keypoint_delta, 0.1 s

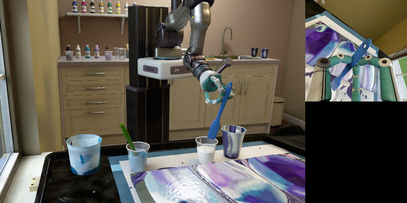R 227 200 848, 31 41 -86, -93 -4 -36, 13, tips 0 -18 112, 9 5 109, -10 6 109. Camera 455, 0 24 97, 100 -2 0

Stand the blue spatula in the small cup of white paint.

R500500500489500495513501504t500506496i497498498m503498498
